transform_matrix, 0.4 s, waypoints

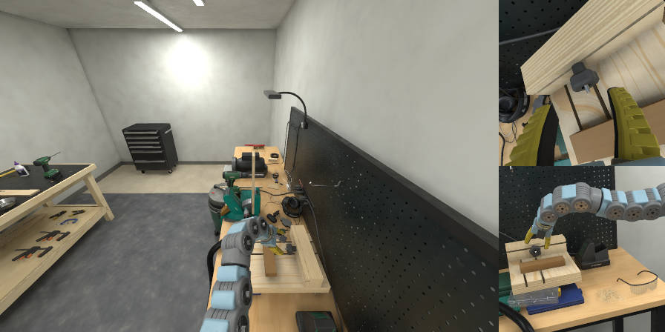R 778 296 1111, 57 -27 -78, -78 -48 -40, 65. Base. Camera 288 61 1812, 66 59 -47, 67 -75 0
matrix: 0.265 -0.779 0.568 0.778 -0.832 -0.483 -0.274 0.296 0.488 -0.400 -0.776 1.111; gripper: 0.065
base: 0.000 0.000 0.000

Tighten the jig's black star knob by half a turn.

matrix: 0.457 -0.737 0.498 0.793 -0.622 -0.665 -0.413 0.280 0.636 -0.121 -0.762 1.095
